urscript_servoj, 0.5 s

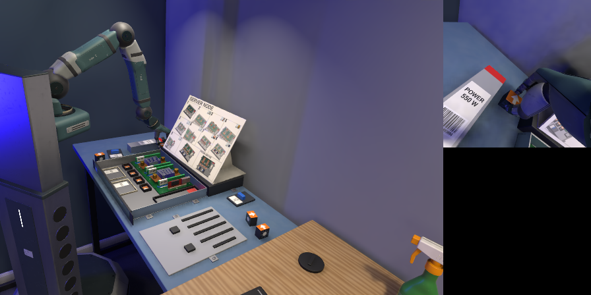R joints 29 50 121 -28 4, 498 -223 887, 2 4 -100, 84 -54 0, 11, tips 16 29 124, 16 66 125, 7 43 71. Torso joints 766. Base. Camera -791 -983 1548, 87 29 -40, 35 -93 9
servoj([0.5075, 0.8727, 2.1117, -0.4898, 0.0718])
rq_move(226)
set_thumb([0.016, 0.029, 0.124])
set_index([0.016, 0.066, 0.125])
set_middle([0.007, 0.043, 0.071])
set_torso([0.766])
set_base([0.000, 0.000, 0.0000])

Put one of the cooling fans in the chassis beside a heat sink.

servoj([0.5121, 0.6947, 2.1952, -0.3957, 0.0681])
rq_move(255)
set_thumb([0.018, 0.053, 0.116])
set_index([0.019, 0.043, 0.117])
set_middle([0.007, 0.043, 0.067])
set_base([0.000, 0.000, 0.0001])
